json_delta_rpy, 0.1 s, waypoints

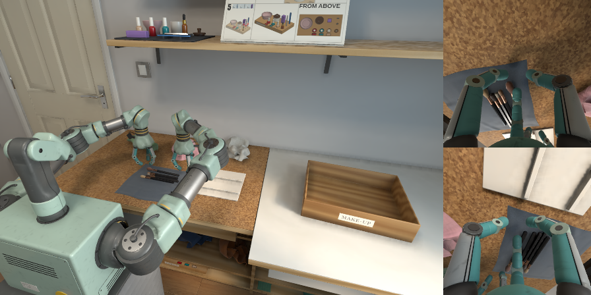R 583 -107 39, 0 0 -100, -97 26 0, 35, tips 0 -26 147, 22 13 146, -22 13 146. L 589 100 35, 0 0 -100, 97 25 0, 36, tips 0 26 146, 22 -13 147, -22 -13 146. Base. Camera -306 -514 666, 85 22 -47, 26 -97 1

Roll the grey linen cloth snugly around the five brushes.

{"right": {"position": {"x": 0.0, "y": 0.6, "z": -10.3}, "thumb": {"thumb_x": 0.0, "thumb_y": -0.4, "thumb_z": 0.0}, "index": {"index_x": -0.6, "index_y": 0.2, "index_z": 0.1}, "middle": {"middle_x": -0.4, "middle_y": 0.1, "middle_z": 0.1}}, "left": {"position": {"x": 0.0, "y": 0.5, "z": -11.3}, "grip": 0.26, "thumb": {"thumb_x": 0.0, "thumb_y": 0.2, "thumb_z": 0.1}, "index": {"index_x": 0.2, "index_y": -0.3, "index_z": -0.2}, "middle": {"middle_x": -0.3, "middle_y": -0.2, "middle_z": 0.1}}, "base": {"forward": 0.0, "left": 0.2, "turn_left": 0.0}}
